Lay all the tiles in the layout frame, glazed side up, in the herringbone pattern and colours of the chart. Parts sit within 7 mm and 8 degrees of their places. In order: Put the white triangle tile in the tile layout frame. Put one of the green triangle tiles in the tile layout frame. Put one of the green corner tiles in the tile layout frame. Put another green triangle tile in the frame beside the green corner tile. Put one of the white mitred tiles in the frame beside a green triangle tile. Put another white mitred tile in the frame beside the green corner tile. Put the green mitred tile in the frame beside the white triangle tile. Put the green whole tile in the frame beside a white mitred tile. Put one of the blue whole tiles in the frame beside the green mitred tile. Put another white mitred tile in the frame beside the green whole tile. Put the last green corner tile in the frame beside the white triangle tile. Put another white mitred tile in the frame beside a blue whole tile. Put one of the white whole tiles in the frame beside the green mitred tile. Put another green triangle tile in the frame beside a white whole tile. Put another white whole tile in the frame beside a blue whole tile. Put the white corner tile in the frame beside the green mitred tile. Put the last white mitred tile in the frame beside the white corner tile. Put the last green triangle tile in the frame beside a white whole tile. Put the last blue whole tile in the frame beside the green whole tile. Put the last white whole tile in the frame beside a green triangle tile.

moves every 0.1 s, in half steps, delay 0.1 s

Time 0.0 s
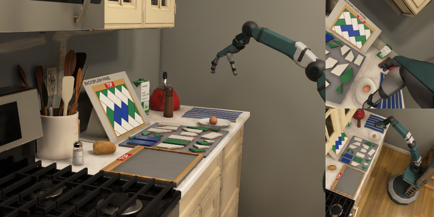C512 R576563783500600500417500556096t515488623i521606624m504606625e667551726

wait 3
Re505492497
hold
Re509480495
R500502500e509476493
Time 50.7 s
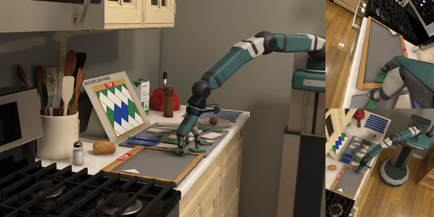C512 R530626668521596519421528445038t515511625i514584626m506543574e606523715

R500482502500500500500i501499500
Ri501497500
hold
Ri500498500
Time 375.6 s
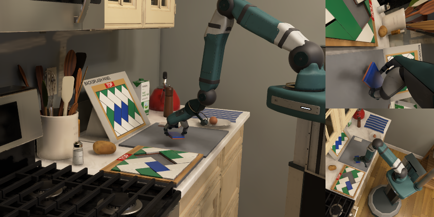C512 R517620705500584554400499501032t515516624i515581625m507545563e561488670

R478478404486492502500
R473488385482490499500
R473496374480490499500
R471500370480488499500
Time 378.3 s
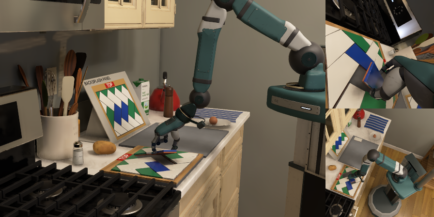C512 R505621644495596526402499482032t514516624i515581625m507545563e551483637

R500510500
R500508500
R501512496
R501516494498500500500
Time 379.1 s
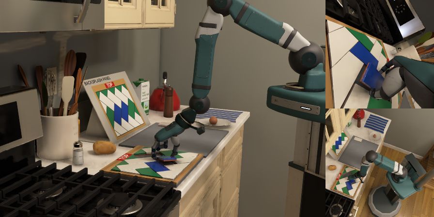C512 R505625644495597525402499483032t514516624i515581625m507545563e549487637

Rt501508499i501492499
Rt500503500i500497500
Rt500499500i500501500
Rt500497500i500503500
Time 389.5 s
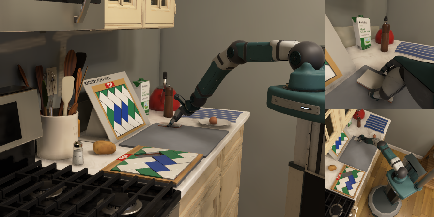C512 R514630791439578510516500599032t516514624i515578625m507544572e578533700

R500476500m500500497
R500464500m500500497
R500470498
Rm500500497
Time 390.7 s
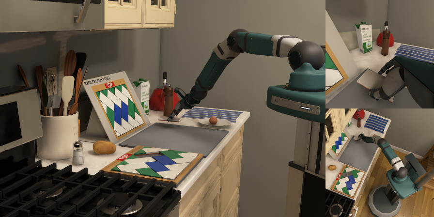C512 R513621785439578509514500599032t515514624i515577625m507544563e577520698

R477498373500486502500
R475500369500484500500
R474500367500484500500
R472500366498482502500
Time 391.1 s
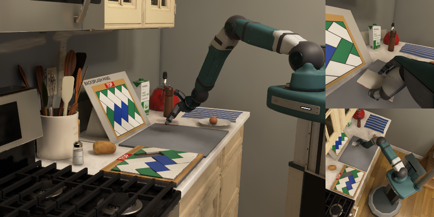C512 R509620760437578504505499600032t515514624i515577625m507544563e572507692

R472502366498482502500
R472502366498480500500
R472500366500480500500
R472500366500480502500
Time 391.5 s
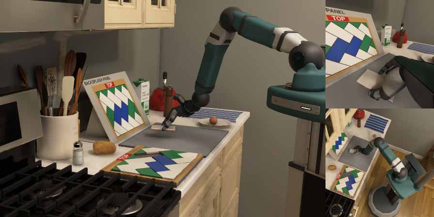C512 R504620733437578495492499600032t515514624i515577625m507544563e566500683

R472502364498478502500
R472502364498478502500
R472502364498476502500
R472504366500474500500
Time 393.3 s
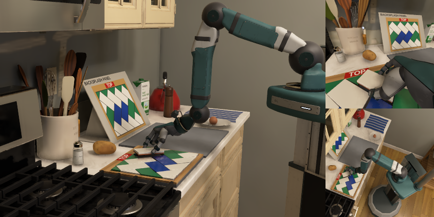C512 R491624660445576467448500585032t515514624i515577625m507544563e546498651

hold
hold
R500502500
R498506500
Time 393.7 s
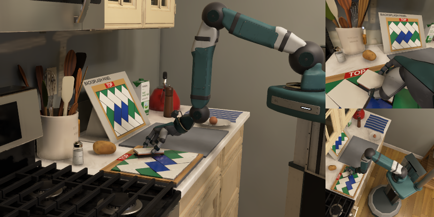C512 R490624660445576467448500585032t516514624i515577625m507545563e546498651

R498510500
R500510500
R502506500
R500502500
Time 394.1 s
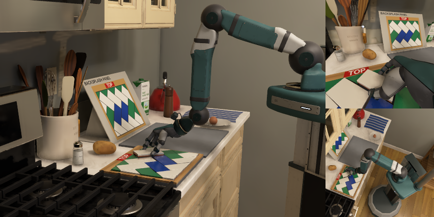C512 R490626660445576467448500585032t516514624i515577625m507545563e545500651

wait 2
R500502500t501508499i500492499
Rt500503500i500497500
Rt500499500i500501500
Rt500497500i500504500
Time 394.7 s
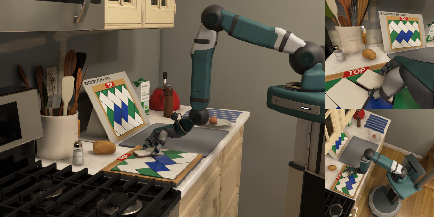C512 R490626660445576467448499585033t516514624i515577625m507545563e545501651

Rt500496500i500505500
hold
Rt500499500
Ri499503500
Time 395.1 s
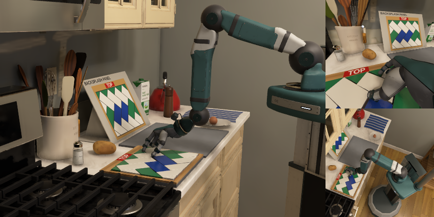C512 R490626660445576467448499585039t516510624i516582626m507545563e545501651

hold
Ri499503500
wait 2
R501482496t500494500i499509500m500499503
R504462488498498500500t499483500i499522498m500499507
R512442463498494498500t500482499i500519498m500498507
R522430435500488498500t500485498i501512498m500500506
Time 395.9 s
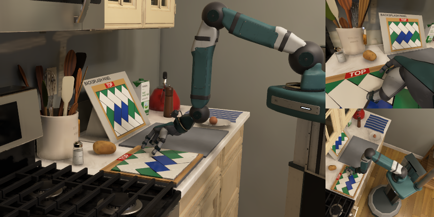C512 R491622659445576466448500585051t516503625i515593626m507544566e547497650

R529426413500482498500m500500505
R531428402498480498500
R532436394499478496500
R535444388499476496500
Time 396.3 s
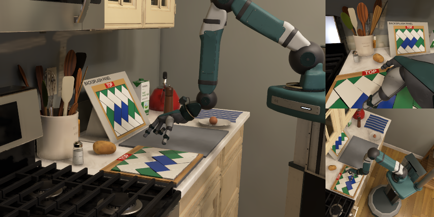C512 R496607643450577460439501579071t516489623i515605624m507543573e553481640

R534454384499474496500
R533464378499472496500m500500501
R527476373499470496500
R522488370499468496500
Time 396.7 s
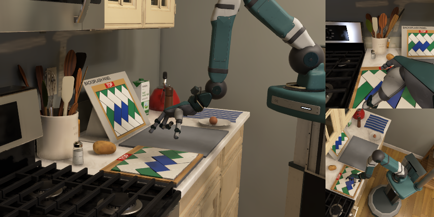C512 R504597620460578452425503567071t516488623i515605624m507543574e561470627

R522496368501466496500
R526500368501466496500
R536504370499468496500
R544506373499468496500
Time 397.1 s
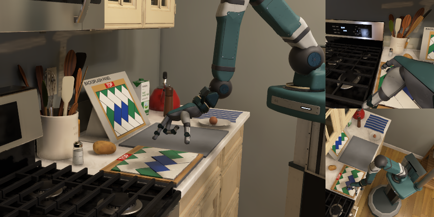C512 R509596594475580445412505548072t516488623i516605624m507543574e564468614

R549508380501468496500
R551510390501470496500
R546512412501476496500
R536510437500482498500
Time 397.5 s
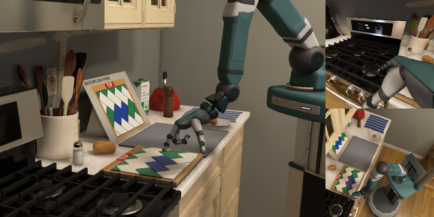C512 R519597570489581442404507528072t516488623i516605624m507543574e568468602

R520504463
hold
R503500494
hold
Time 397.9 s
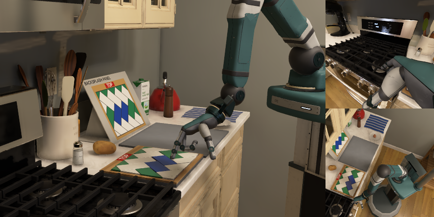C512 R524599562495581441402508520072t516488623i516605624m507543574e569469597

hold
R500500500500500500500
R500500500
hold
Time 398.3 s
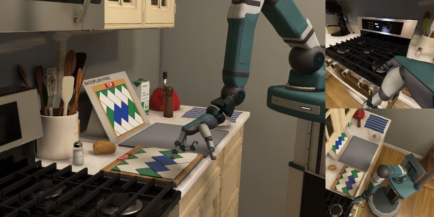C512 R524599561495581441402508520072t516488623i516605624m507543574e569469597

hold
hold
hold
hold
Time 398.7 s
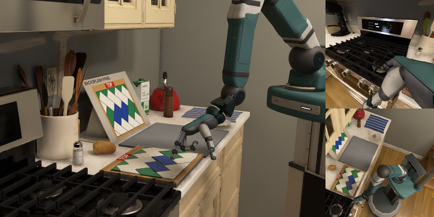C512 R524599561495581441402508520072t516488623i516605624m507543574e569469597

hold
hold
hold
hold
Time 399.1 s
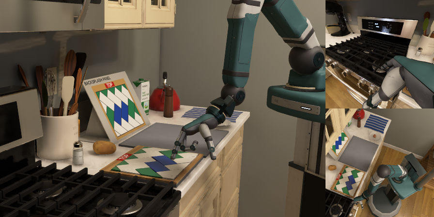C512 R524599561495581441402508520072t516488623i516605624m507543574e569469597

done
